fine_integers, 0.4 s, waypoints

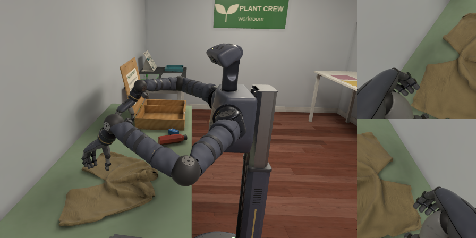R 577 -190 1034, -3 -2 -100, 86 51 -4, 51, tips 15 14 124, 21 80 125, 4 80 125, -13 80 121, -28 82 109. L 582 291 1034, -3 2 -100, -89 46 3, 51, tips 15 -13 124, 21 -79 125, 4 -80 125, -12 -81 122, -28 -82 109. Base. Camera 254 1288 1588, 2 -94 -33, -100 -3 2
57703,-18989,103415,-15523,-27092,549,5090,1487,1400,12423,2136,7960,12518,400,8020,12519,-1302,8048,12118,-2799,8207,10931,58161,29121,103397,16229,-26698,-470,5144,1506,-1346,12421,2094,-7933,12491,370,-8046,12547,-1247,-8065,12151,-2783,-8204,10936,0,0,0

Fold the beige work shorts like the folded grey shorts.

51951,-16550,107091,-16294,-26275,1151,5093,1495,1378,12423,2133,7979,12519,405,7977,12518,-1299,8067,12120,-2793,8225,10928,52415,26525,107231,16072,-26412,-1172,5183,1521,-1392,12420,2090,-7952,12492,375,-7998,12546,-1244,-8084,12153,-2778,-8222,10934,-205,0,0
